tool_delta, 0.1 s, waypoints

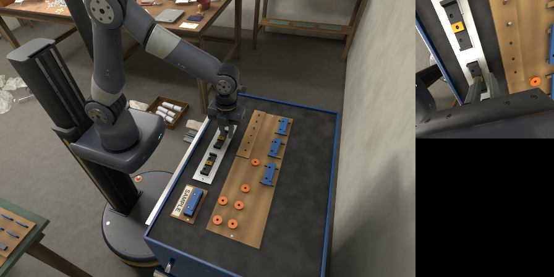R 23 634 590, 0 100 0, 93 0 -38, 18. Base. Camera 678, -5 74 67, 100 7 0

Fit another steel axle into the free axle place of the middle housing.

R520518501500500501500 B500500500
